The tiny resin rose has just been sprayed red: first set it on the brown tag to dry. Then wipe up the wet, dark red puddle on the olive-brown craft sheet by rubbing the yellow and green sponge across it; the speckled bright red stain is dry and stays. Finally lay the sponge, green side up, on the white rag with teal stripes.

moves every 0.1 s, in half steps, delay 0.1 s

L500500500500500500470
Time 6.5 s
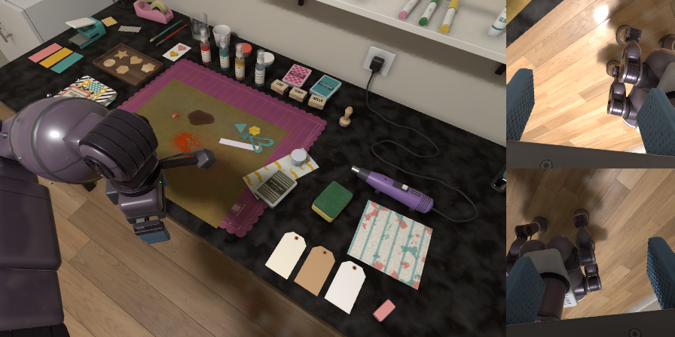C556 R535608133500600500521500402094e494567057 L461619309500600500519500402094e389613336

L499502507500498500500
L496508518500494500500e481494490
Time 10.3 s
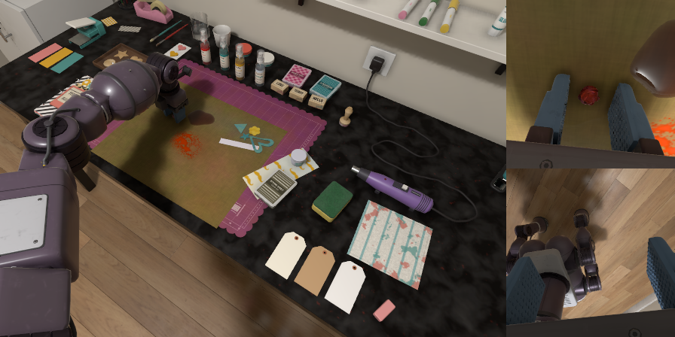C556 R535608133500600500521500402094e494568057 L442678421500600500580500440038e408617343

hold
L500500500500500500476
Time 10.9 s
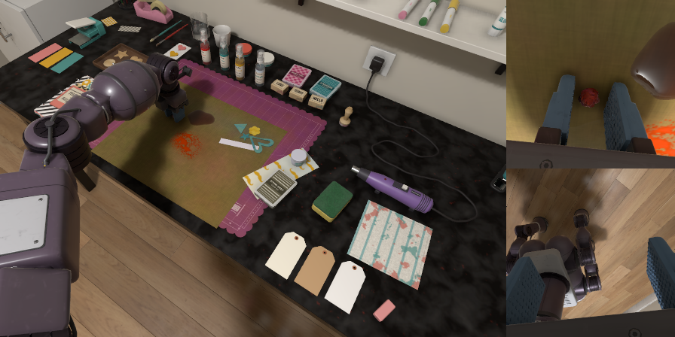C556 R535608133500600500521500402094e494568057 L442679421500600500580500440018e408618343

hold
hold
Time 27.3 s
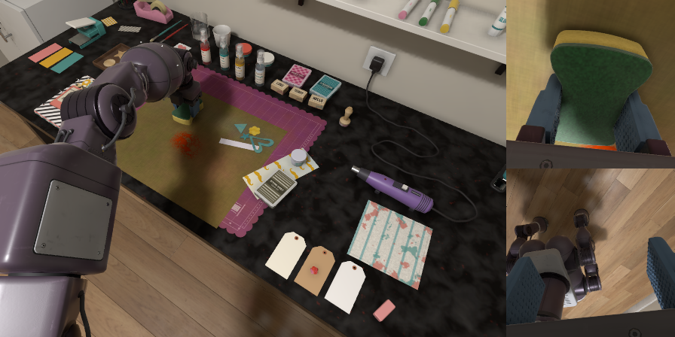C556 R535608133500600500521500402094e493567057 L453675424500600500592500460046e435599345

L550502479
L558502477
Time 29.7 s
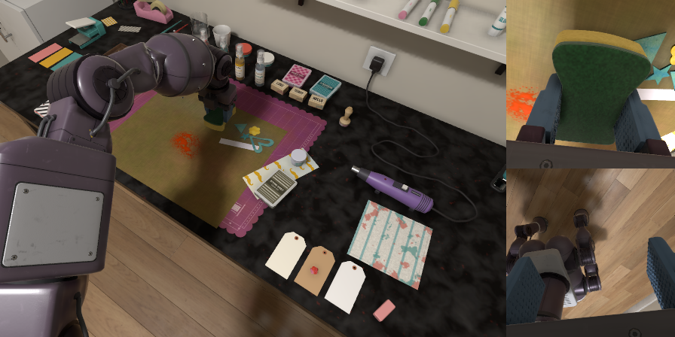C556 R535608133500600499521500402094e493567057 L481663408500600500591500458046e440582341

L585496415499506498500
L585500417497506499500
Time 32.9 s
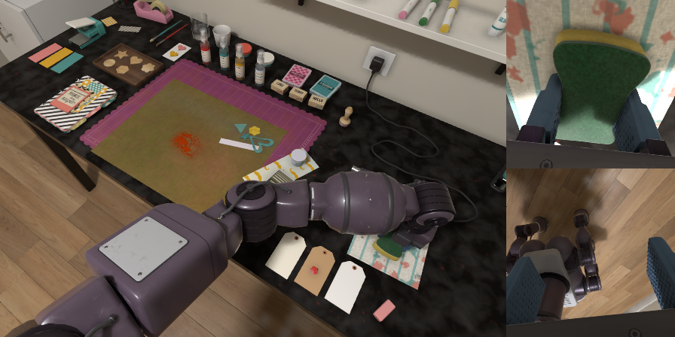C556 R535608133500600500521500402094e494567057 L589675319500600500580500440046e502634316

L500498500
hold
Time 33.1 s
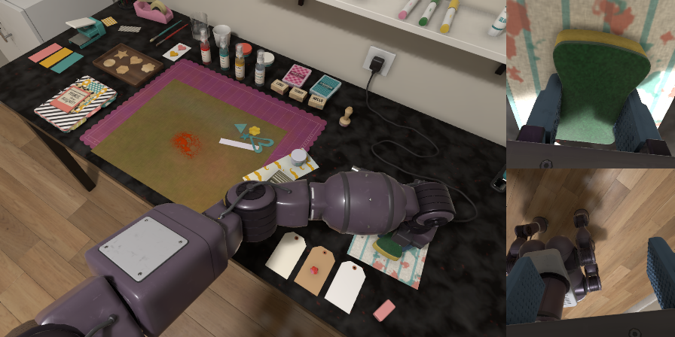C556 R535608133500600500521500402094e494567057 L589675319500600500580500440046e502634316

hold
hold
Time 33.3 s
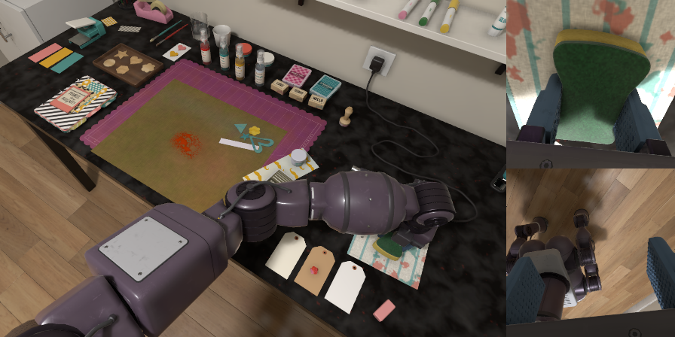C556 R535608133500600500521500402094e494567057 L589675319500600500580500440046e502634316

L500504500
L500506500500500500537
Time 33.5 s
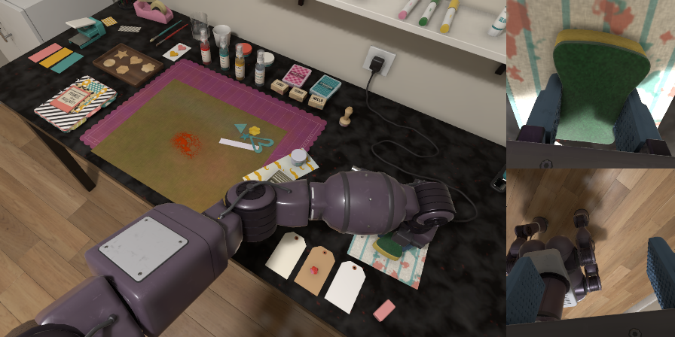C556 R535608133500600500521500402094e494567057 L589675319500600500580500440046e502634316

L500506500
hold
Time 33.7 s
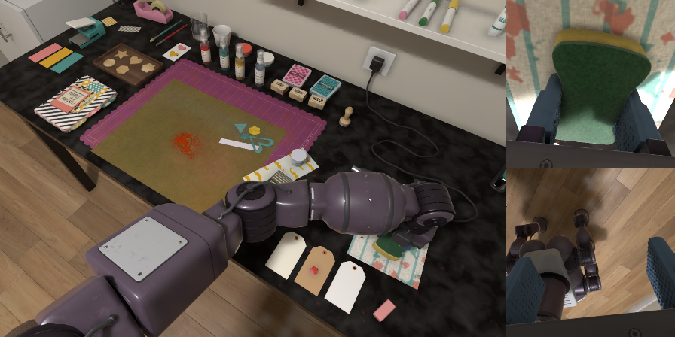C556 R535608133500600500521500402094e494567057 L589676319500600500580500440046e502634316

hold
hold
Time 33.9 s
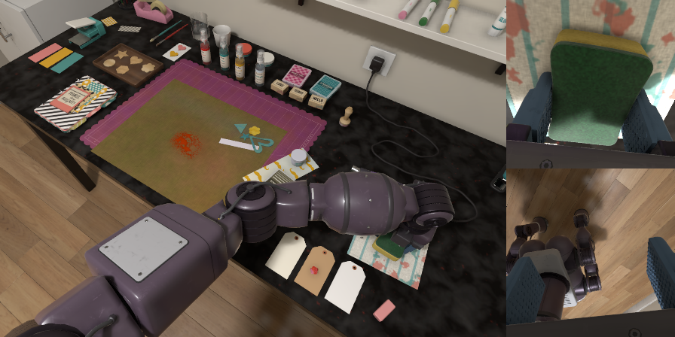C556 R535608133500600499521500402094e494567057 L589676319500600500580500440066e502634316

hold
L500498500
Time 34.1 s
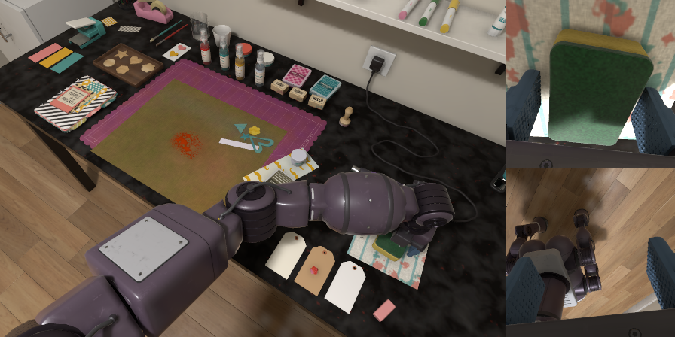C556 R535608133500600500521500402094e494567057 L589676319500600500580500440083e502634316

L500488500
L500472500
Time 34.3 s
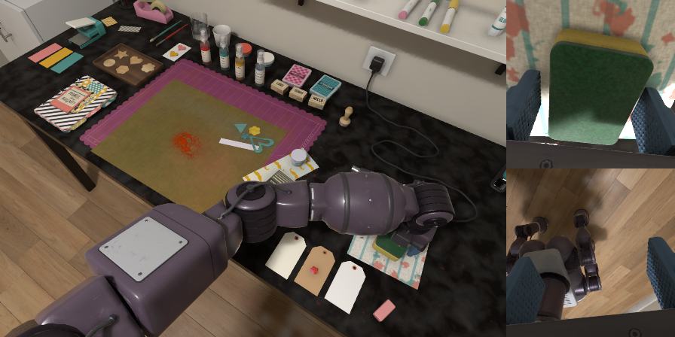C556 R535608133500600500521500402094e494567057 L589676319500600500580500440083e502634316

L501444502
L502420499
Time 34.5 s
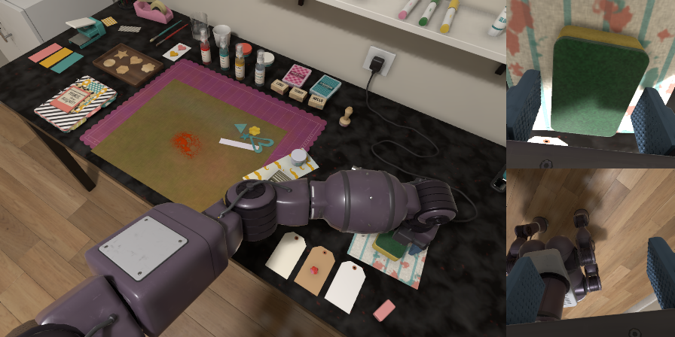C556 R535608133500600500521500402094e494567057 L589672319500600500580500440083e502633316

L502408499
L500412500
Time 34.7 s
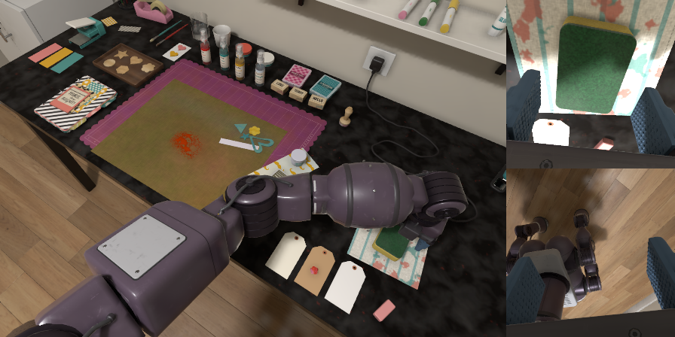C556 R535608133500600500521500402094e494567057 L589663319500600500580500440083e503630317

L501434502
L500456500
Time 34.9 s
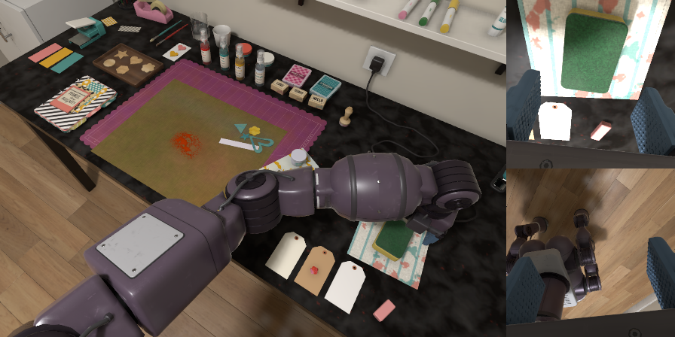C556 R535608133500600500521500402094e494567057 L589655319500600500580500440083e504626318

L500480500
hold
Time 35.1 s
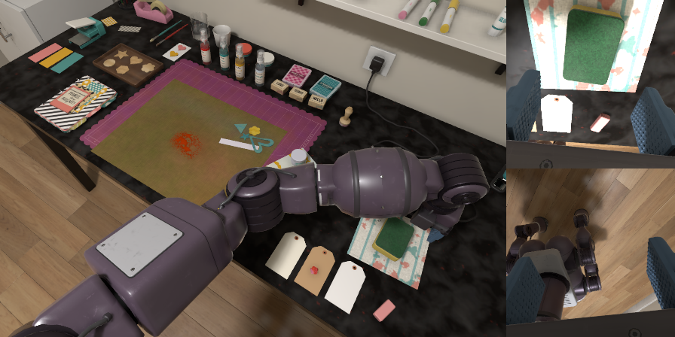C556 R535608133500600499521500402094e494567057 L589651319500600500580500440083e504624317

hold
hold
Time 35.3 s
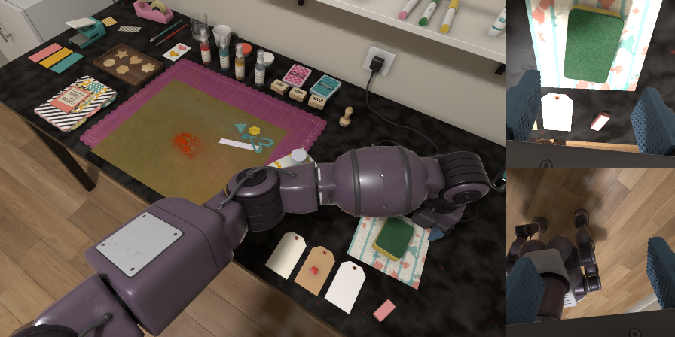C556 R535608133500600499521500402094e494567057 L589651319500600500580500440083e504624318

hold
hold
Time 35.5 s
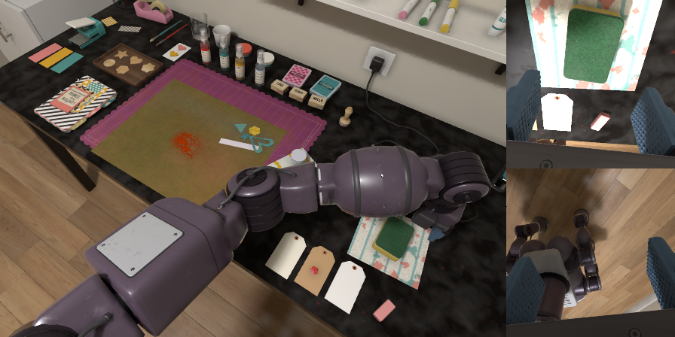C556 R535608133500600500521500402094e494567057 L589651319500600500580500440083e504624317

hold
hold
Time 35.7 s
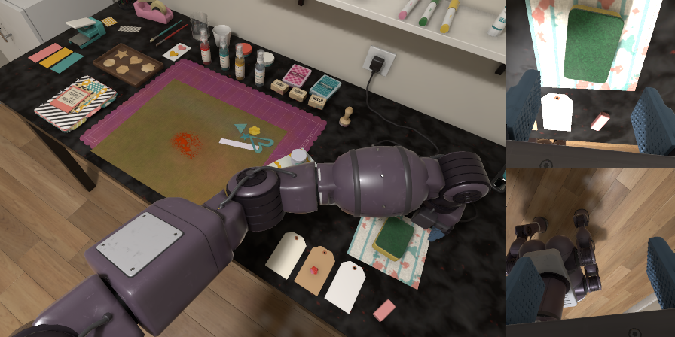C556 R535608133500600500521500402094e494567057 L589651319500600500580500440083e504624318

hold
hold
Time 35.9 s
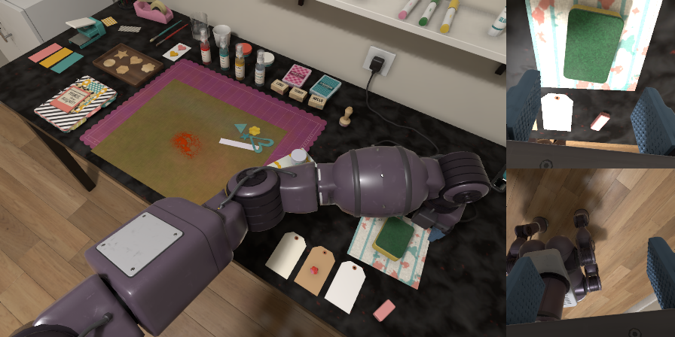C556 R535608133500600500521500402094e494567057 L589651319500600500580500440083e504624317

hold
hold
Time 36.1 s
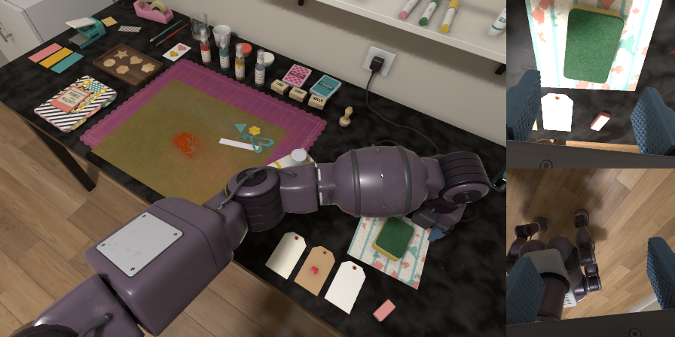C556 R535608133500600500521500402094e494567057 L589651319500600500580500440083e504624317

hold
hold
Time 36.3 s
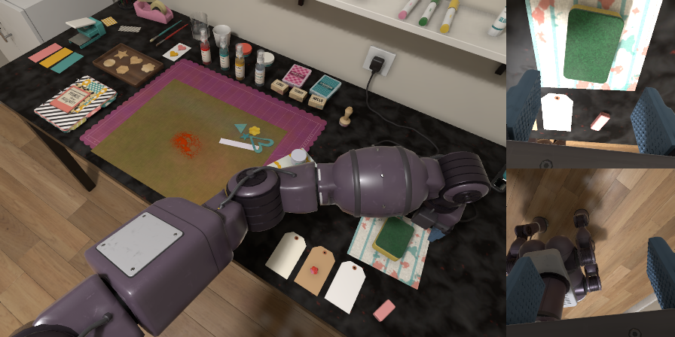C556 R535608133500600500521500402094e494567057 L589651319500600500580500440083e504624318

hold
hold
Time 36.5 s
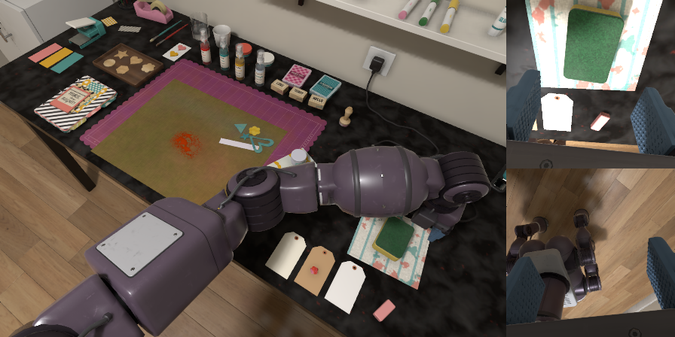C556 R535608133500600500521500402094e494567057 L589651319500600500580500440083e504624318

done
